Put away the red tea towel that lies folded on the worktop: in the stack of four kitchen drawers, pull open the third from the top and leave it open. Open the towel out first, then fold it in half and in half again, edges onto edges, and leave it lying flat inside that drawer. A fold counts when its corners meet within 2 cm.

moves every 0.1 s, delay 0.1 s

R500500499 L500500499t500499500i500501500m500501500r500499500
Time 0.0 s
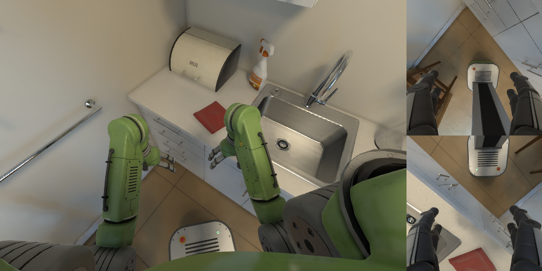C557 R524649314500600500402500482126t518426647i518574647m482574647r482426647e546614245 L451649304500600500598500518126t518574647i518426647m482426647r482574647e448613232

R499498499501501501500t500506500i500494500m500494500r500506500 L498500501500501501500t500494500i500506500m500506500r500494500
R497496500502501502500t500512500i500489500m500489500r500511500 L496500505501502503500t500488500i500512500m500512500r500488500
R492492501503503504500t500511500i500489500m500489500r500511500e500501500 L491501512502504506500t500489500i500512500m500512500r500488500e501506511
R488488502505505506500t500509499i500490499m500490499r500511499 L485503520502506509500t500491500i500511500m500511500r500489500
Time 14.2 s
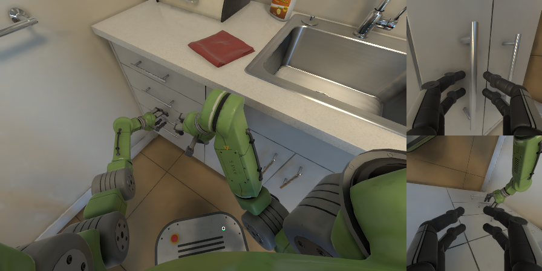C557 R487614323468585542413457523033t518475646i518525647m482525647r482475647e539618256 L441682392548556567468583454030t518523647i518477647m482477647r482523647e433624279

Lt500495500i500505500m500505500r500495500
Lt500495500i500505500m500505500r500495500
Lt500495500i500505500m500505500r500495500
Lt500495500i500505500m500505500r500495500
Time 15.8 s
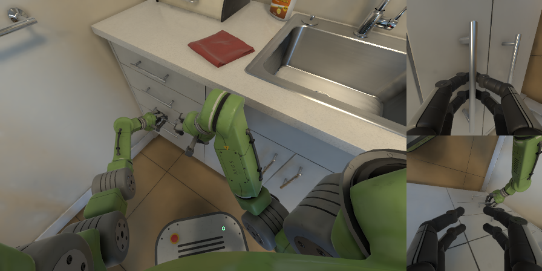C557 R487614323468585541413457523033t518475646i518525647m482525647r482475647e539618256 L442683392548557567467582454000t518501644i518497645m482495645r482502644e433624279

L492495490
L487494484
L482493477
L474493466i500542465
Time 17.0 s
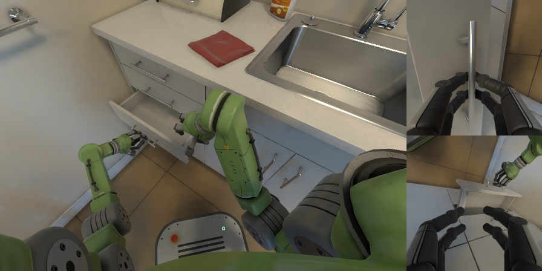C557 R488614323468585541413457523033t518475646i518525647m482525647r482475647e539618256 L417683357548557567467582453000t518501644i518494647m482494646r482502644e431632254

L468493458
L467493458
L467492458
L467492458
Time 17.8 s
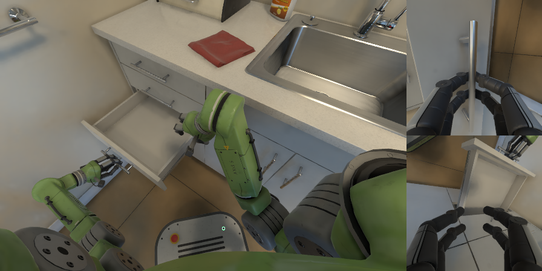C557 R487614323468585541413457523033t518475646i518525647m482525647r482475647e539618256 L394683323548557567468582454000t519501644i518496646m482494646r482502644e429633242

L473492466
L479492475
L486492484
L492492493
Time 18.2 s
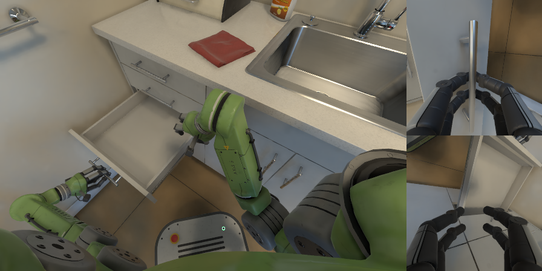C557 R488614323469585541413457523033t518475646i518525647m482525647r482475647e539618256 L385683311548556567468583454000t519501644i518497646m482494646r482502644e426632240

hold
hold
L501498499
hold
hold
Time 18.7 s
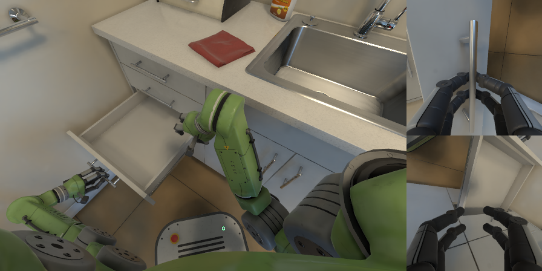C557 R488614323469585541413457523033t518475646i518525647m482525647r482475647e539618256 L385683310548557567467582454000t519501644i518496646m482494646r482502644e425632240

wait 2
Lt500484490i500528480m500530480r500474484
Lt500501500i500506497m500507497r500497499
Lt500510502i500494500m500494500r500509502
Lt500516502i500487501m500489500r500515502
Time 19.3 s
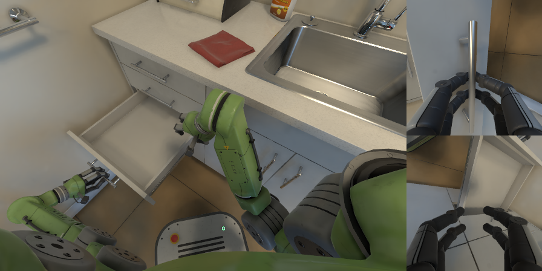C557 R488614323469585542413457523033t518475646i518525647m482525647r482475647e539618257 L385683310548556567467583454000t518502644i518495647m482493647r482503644e425632240

Lt500519501i500483500m500484500r500519501
Lt500515501i500484500m500485500r500516501
Li500490499
Li500496500m500496500
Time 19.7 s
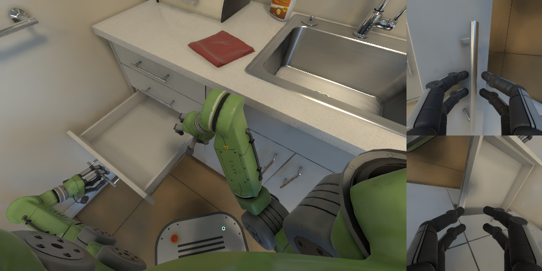C557 R487614324468585542413457523033t518475646i518525647m482525647r482475647e539618257 L384682310548557567467582454027t518522646i518479647m482479647r482521646e425632240

L499498499
L495492497t500499500
L491486493t500499500
L487480487i500501500m500501500r500499500
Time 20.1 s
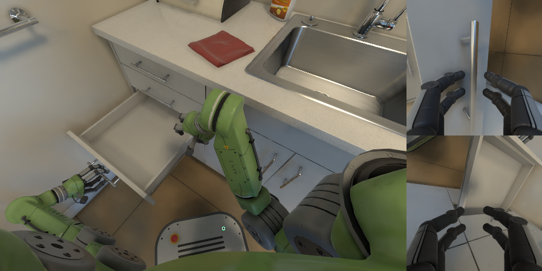C557 R487614324468585542413457523033t518475646i518525647m482525647r482475647e539618257 L384681310548557567468582454034t518525646i518475647m482475647r482525646e424631240

L486476483
L488471484
L492470488
L496476493
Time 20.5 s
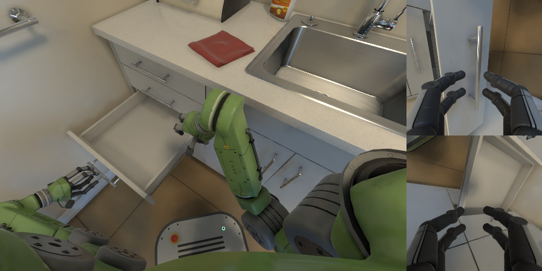C557 R487614324468585542413457523033t518475646i518525647m482525647r482475647e539618257 L378672304547557567468582454033t518524646i518476647m482476647r482524646e422628239

L499485497
L500493499
hold
hold
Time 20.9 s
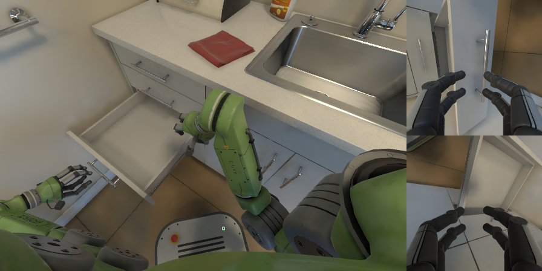C557 R487614324468585542413457523033t518475646i518525647m482525647r482475647e539618257 L377665302547557567467582454033t518524646i518476647m482476647r482524646e421625239

hold
hold
hold
L501499500
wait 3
R501498499 L501497500
R501494499e500495500 L501493500e501495500
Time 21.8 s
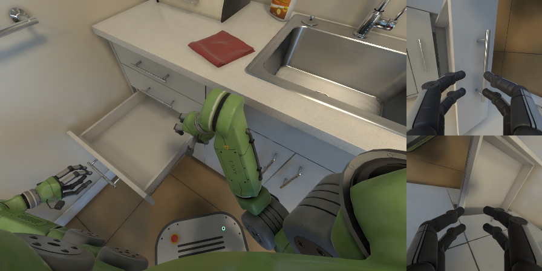C557 R487614324468585542413457523033t518475646i518525647m482525647r482475647e539618257 L377665303548557567468582454033t518524646i518476647m482476647r482524646e421625239

R501489499e500490500 L501488499e501489500
R501484499e500484500 L501484499e500484500
R501479499e500480500 L501479499e500481500
R501475500e500476501 L501474500e500478500
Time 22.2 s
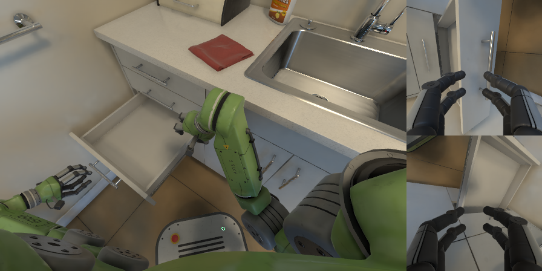C557 R487614324469585542413457523033t518475646i518525647m482525647r482475647e539619257 L377665303548557567468582454033t518524646i518476647m482476647r482524646e421626239

R501472500e499474501 L501472500e500476500
R501473499e500475501 L501473500e500475500
R501475499e500476500 L500474499e500475500
R501477499e500477499 L500476499e500476500
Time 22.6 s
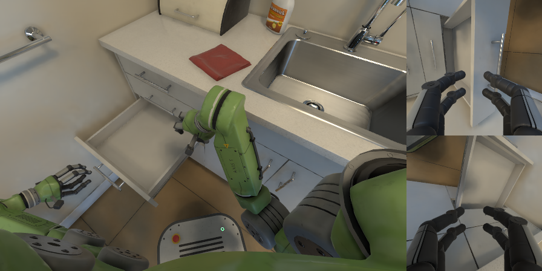C557 R487613324468585541413457523033t518475646i518525647m482525647r482475647e538618257 L377664303548557567468582454033t518524646i518476647m482476647r482524646e421626239

R501477500e500477500 L501476499e500477500
R501477499e500477500 L501477500e500477500
R501476499e500477500 L501476500e500477500
R501476499e500477500 L501475500e500477500
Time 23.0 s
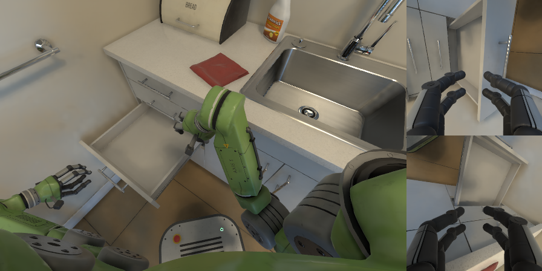C557 R488613324469585541413457523033t518475646i518525647m482525647r482475647e538618257 L377664303548557567468582454033t518524646i518476647m482476647r482524646e421626239

R501476500e500477500 L501475499e500477500
R501476500e500476500 L501476499e500476500
R501476499e500477500 L500476499e500476500
R501477499e500477500 L501476499e500477500
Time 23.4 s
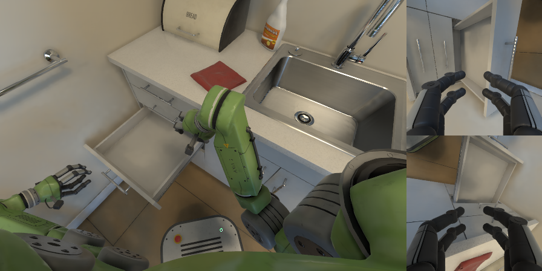C557 R487613324469585542413457523033t518475646i518525647m482525647r482475647e538618257 L377664303548557567468582454033t518524646i518476647m482476647r482524646e421626239

R501477499e500478500 L501477499e500478500
R501478499e500478500 L501478500e500478500
R501477499e500478500 L501477500e500478500
R501478499e500478500 L501476500e500478500
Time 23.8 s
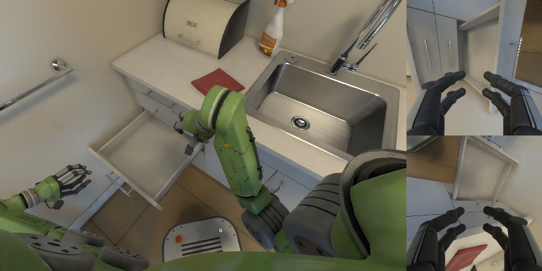C557 R487613324469585542413457523033t518475646i518525647m482525647r482475647e538618257 L377664303548557567468582454033t518524646i518476647m482476647r482524646e421626239

R501478499e500478500 L501477499e500478500
R501478499e500478500 L501478499e500478500
R501477499e500478500 L501478499e500478500
R502480499e501480499 L501480499e500479500
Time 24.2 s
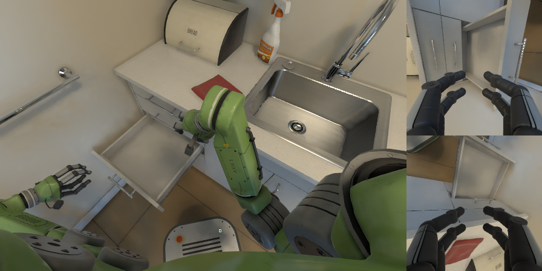C557 R487613324469585541413457523033t518475646i518525647m482525647r482475647e538618257 L377664303548557567467582454033t518524646i518476647m482476647r482524646e421626239

R502485500e501484499 L501484499e500481500
R501490500e501489499 L501489499e500487500
Re501494499 L501494500e500494500
R501498499
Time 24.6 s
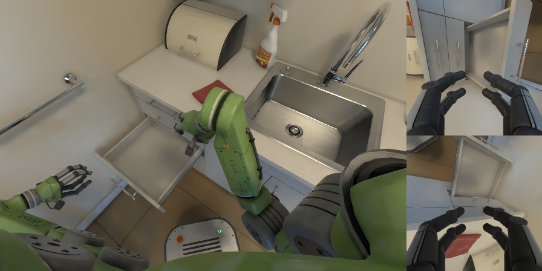C557 R487614324468585541413457523033t518475646i518525647m482525647r482475647e539618257 L377665302548557567468582454033t518524646i518476647m482476647r482524646e421625239

hold
hold
hold
R506499501 L504498504499499500500t500501500i500499500m500499500r500501500
R513498504500500498500 L508497510499497499500
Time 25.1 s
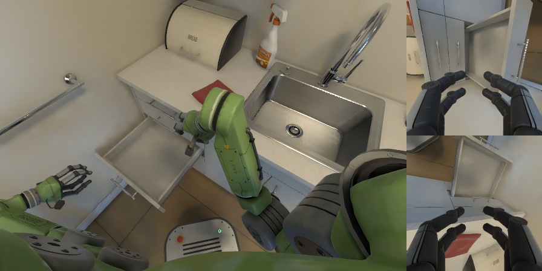C557 R488614324469585541413457523033t518475646i518525647m482525647r482475647e539617257 L377665303548557567468582454033t518524646i518476647m482476647r482524646e421625239

R524497508501500496500 L515495520497494497500
R535497512501499495500 L521494530496491496500
R545496516502499493500 L527492539495489495500
R550496519502500492500e505493500 L530491544494488494500
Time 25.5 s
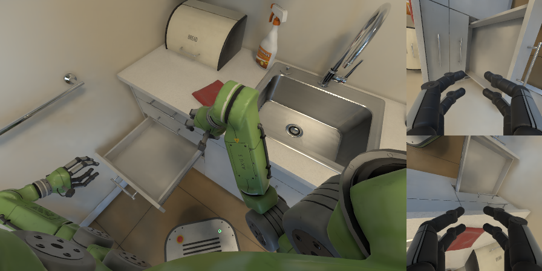C557 R498613328473587542410461522033t518475646i518525647m482525647r482475647e541616256 L383664313544558569476581447034t518525646i518475647m482475647r482525646e426626239

R553496520503500491500e505495502 L532489546494487493500
R553496520504500491500e504498504 L533488546494486493500
R553496520505500492500e504501506 L536483542494486493500
R553496520506500492500e504503508 L538478538493486493500
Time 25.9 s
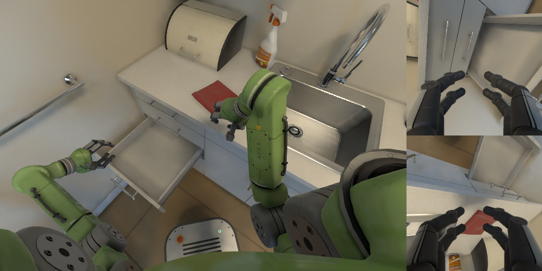C557 R519612336483587546406471520033t518475646i518525647m482525647r482475647e543614256 L396660332537561570494577436034t518525646i518475647m482475647r482525646e433627241

R553496519505500491500e505505513 L541472531493485492500
R552496519505500491500 L542467525494485493500
R552496520503501491500 L542464518494486493500
R552496520501501491500 L541461514494487493500
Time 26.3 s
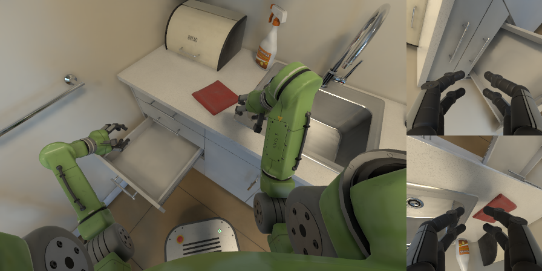C557 R541611345492585552404480518033t518475646i518525647m482525647r482475647e545615261 L412649344528565571515570430034t518525646i518475647m482475647r482525646e440624240

R552495520499500490500 L541460512494487493500
R552496520498500490500 L542459511494487493500
R552495520497500490500e514488525 L542460511494487493500e503490509
R551495520497500490500e515490527 L542461512494487492500e502493517
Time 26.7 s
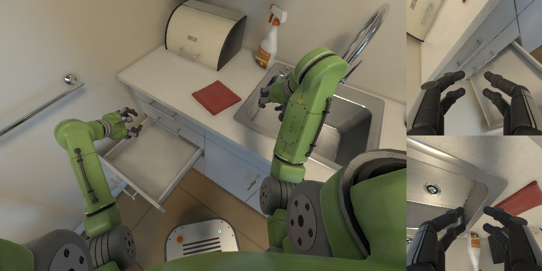C557 R560610353502587550402492518033t518475646i518525647m482525647r482475647e549611269 L427635349522568570533562429034t518525646i518475647m482475647r482525646e443619240

R546496519497500490500 L543465513493487492500e502494524
R539496516498500492500 L546468514493487492500e505492529
R528497511499500494500 L549473516493486492500e509490531
R517497506500500496500 L551479517493486492500e513489533
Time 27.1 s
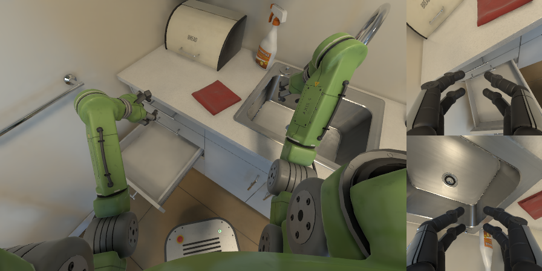C557 R581608361513588546402505517033t518475646i518525647m482525647r482475647e555607279 L447619355516573566554550432034t518525646i518475647m482475647r482525646e445616248

R507499502 L552485518493486493500e517488534
L552491519493486492500e520486533
L552496520493486492500
L552501520494487493500
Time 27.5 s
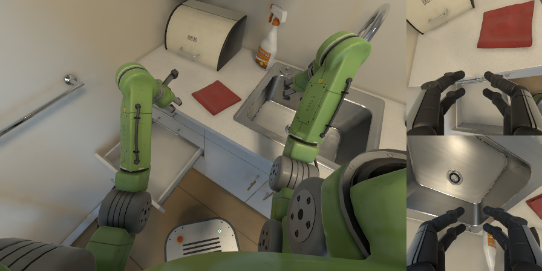C557 R584608362515588546402508517033t518475646i518525647m482525647r482475647e556607281 L468614363510579561571537440034t518525646i518475647m482475647r482525646e451611261

L553504521494487493500
L553505521494487493500
L552504521494487492500
L552504521494487492500
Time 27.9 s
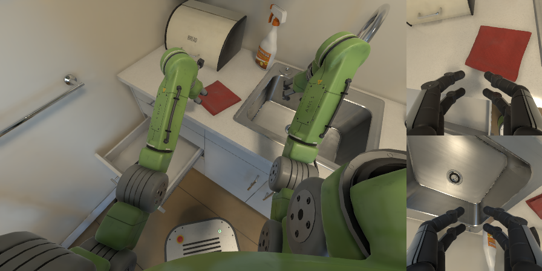C557 R584609362515588546402508517033t518475646i518525647m482525647r482475647e556607281 L487616371507583556583526451034t518525646i518475647m482475647r482525646e461603273

L552505521494487493500
L552505522494487493500
L552505522494487492500
L550504522495487492500
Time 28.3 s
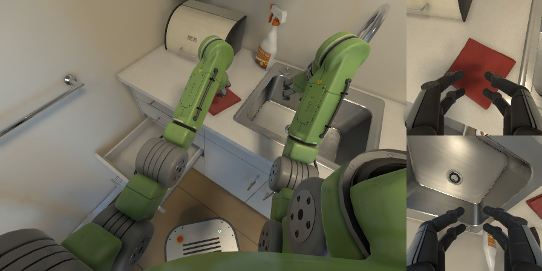C557 R584609362515588546402508517033t518475646i518525647m482525647r482475647e556607280 L512618381505588548594512467034t518525646i518475647m482475647r482525646e474591285

L546504519495489493500e529466527
L539504516496490494500e525469524
L527503512497493495500e518477517
L516501507499496496500e511485511
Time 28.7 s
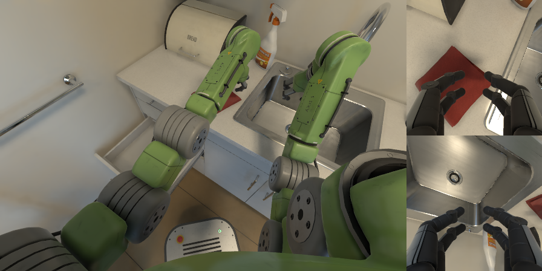C557 R584608362515588546402508517033t518475646i518525647m482525647r482475647e555606280 L530620388505591542598503482034t518525646i518475647m482475647r482525646e486575296

Le504494505
L500500500
hold
L498500499500500500500
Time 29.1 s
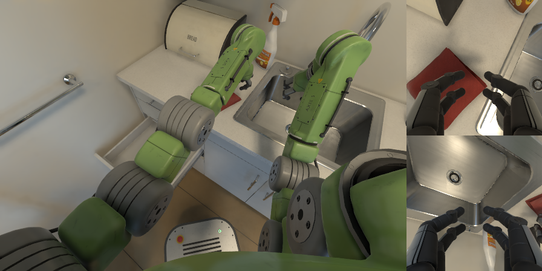C557 R584608362515588546402508517033t518475646i518525647m482525647r482475647e556606280 L533620390506591541599500484034t518525646i518475647m482475647r482525646e489571298

hold
hold
hold
hold
R498498498 L498498498
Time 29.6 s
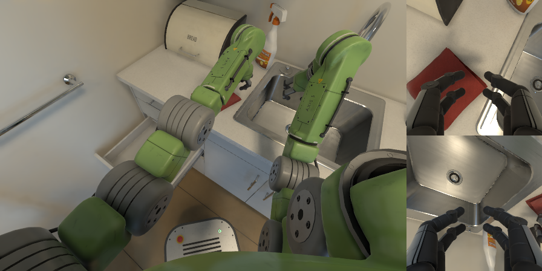C557 R584608362515588546402508517033t518475646i518525647m482525647r482475647e556606280 L533620390506591541599500484034t518525646i518475647m482475647r482525646e489571298

R498498498 L497498497
L497499497
hold
hold
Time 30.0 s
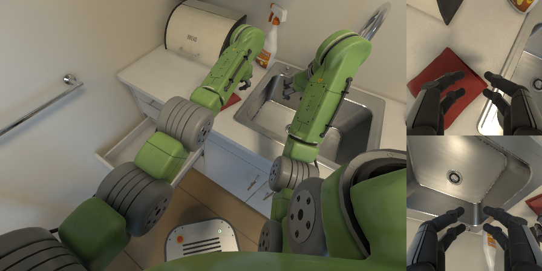C557 R583608362515588546402508517033t518475646i518525647m482525647r482475647e556606280 L532620390506591541599500484034t518525646i518475647m482475647r482525646e488572298

L499503498
L500510498
L500519499
L500525499
L500523499
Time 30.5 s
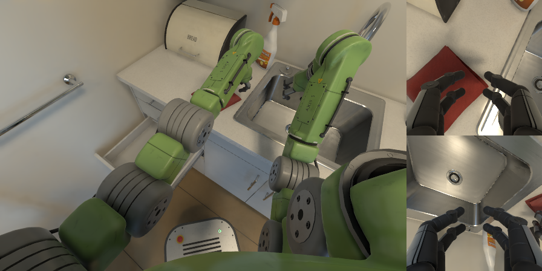C557 R583608362515588546402508517033t518475646i518525647m482525647r482475647e556606280 L533624390506591541599500484034t518525646i518475647m482475647r482525646e489573298

L500517498
L499512498
L499510498
hold
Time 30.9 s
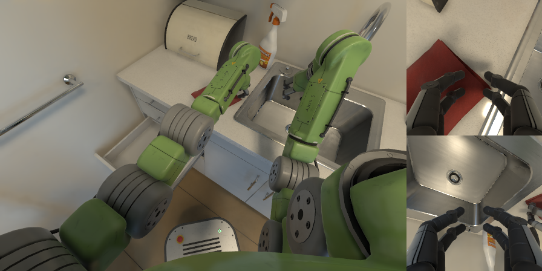C557 R583608362515588546402508517033t518475646i518525647m482525647r482475647e556606280 L533632390506591541599500484034t518525646i518475647m482475647r482525646e489577298

hold
hold
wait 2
L498500498
L498501498r500501501
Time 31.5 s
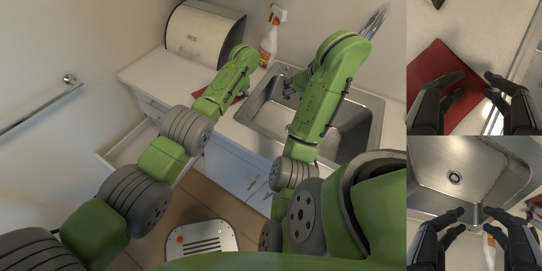C557 R583608362515588546402508517033t518475646i518525647m482525647r482475647e556606280 L533633390506591541599500484034t518525646i518475647m482475647r482525646e489578298

hold
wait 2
L499501499t500498500i500504500m500503500r500497500
Lt500495500i500506500m500505500r500495500
Lr500495500
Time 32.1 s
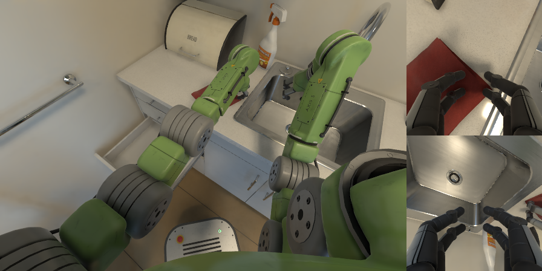C557 R583608362515588546402508517033t518475646i518525647m482525647r482475647e556606281 L533634390506591541599500484032t518524646i518476647m482476647r482524647e489578298

Lt500495500i500506500m500505500r500495500
Lt500495500i500506500m500505500r500495500
Lt500495500i500506500m500505500r500495500
Lt500495500i500506500m500505500r500495500
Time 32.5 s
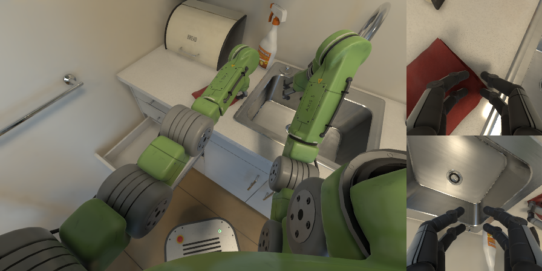C557 R583608362515588546402508517033t518475646i518525647m482525647r482475647e556606281 L533634390506591541599500484018t518518646i518484647m482481647r482518646e489578298

Lt500495500i500506500m500506500r500495500
Lt500495500i500506499r500495500
Lt500495500i500506499m500506499r500495500
Lt500495500i500506499m500506499r500495500
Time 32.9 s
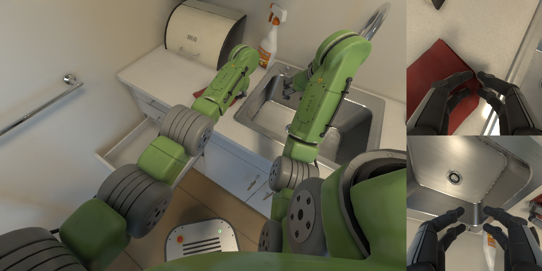C557 R583608362515588546402508517033t518475646i518525647m482525647r482475647e556606281 L533634390506591541599500484005t518511646i518490647m482486647r482514647e489578298

Lt500495500i500505500m500506500r500495500
Lt500495500i500504500m500505500r500495500
Lt500495500i500505500m500506500r500495500
Lt500494499i500506499m500507499r500494499
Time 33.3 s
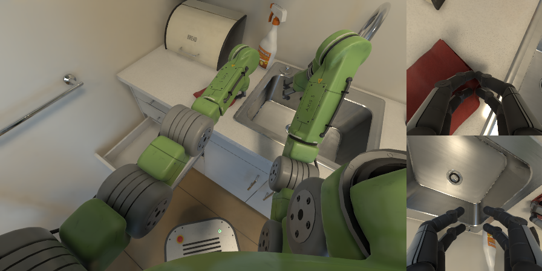C557 R583608362515588546402508517033t518475646i518525647m482525647r482475647e556606281 L533634390506591541599500484000t518507647i518494647m482490647r482511647e489578298

Lt500493499i500506499m500507499r500493499
R499499499 Lm500507499r500496499
Lt500494497i500509496m500508497r500493497
Lt500483491i500526486m500524487r500477488
Lt500472482i500541472m500538473r500462475
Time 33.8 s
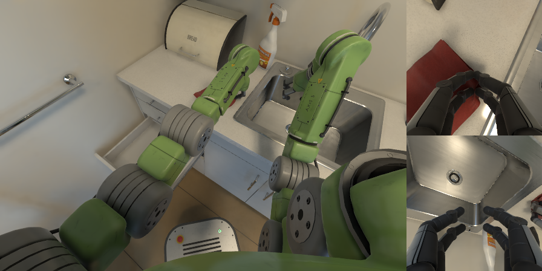C557 R583608362515588546402508517033t518475646i518525647m482525647r482475647e556606281 L533633390506591541599500484000t518505648i518494648m482493648r482509648e489578299

Lt500465474i500549458m500546460r500453462
R499499499 Li500548459m500546461
L498500498t500466475r500453463
L495497498m500546462
L492492499
